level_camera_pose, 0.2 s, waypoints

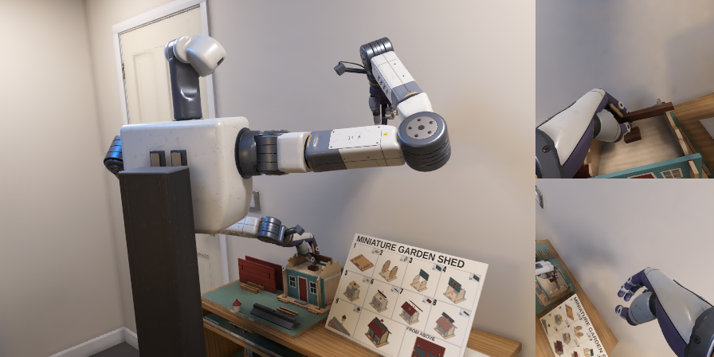R 310 79 1286, 0 100 0, 39 0 92, 14, tips 15 32 124, 23 61 126, 6 61 125, -10 40 66, -21 39 59. L 127 524 1493, 40 91 9, -57 32 -76, 0, tips 15 -43 123, 24 -52 125, 6 -52 123, -10 -43 56, -22 -42 51. Base. Camera 668, -1 15 99, 100 7 0
R577520572500600500539500592014t500500500i500500500m500500500r500500500l500500500 L532631623540591509443532424000t500500500i500500500m500500500r500500500l500500500 B500500500

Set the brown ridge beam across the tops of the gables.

Ri500501500m500501500l500500499 Lt500504500i500496500m500496500r500501500l501501500
